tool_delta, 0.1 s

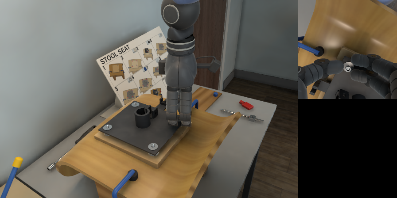R 57 392 520, 1 100 0, -20 0 -98, 12, tips 0 -18 159, 15 15 160, -15 17 160. Base. Camera 625, -4 54 84, 100 7 0

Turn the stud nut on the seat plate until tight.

R499498500500500454499t500501500i500500500m500500500 B500500500
